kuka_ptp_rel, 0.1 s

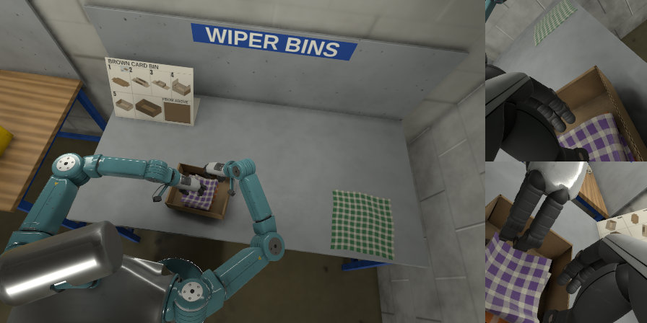R joints 65 43 -46 92 91 -75 -38, 529 -177 958, 2 8 -100, 26 96 8, 33, tips 15 23 124, 21 71 125, 4 71 125. L joints 94 11 -89 95 79 -55 10, 442 -108 958, 0 1 -100, -24 97 1, 33, tips 15 -23 124, 21 -71 125, 4 -71 125. Torso joints 281. Base. Camera 126 -334 1978, 44 5 -90, 20 -98 5

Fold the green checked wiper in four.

R: PTP_REL {A1 -0.84, A2 1.70, A3 0.36, A4 2.70, A5 -1.80, A6 1.38, A7 4.74}
R: GRIP(33.9)
L: PTP_REL {A1 -0.11, A2 3.46, A3 0.09, A4 4.28, A5 -3.34, A6 -0.25, A7 5.57}
L: GRIP(33.8)
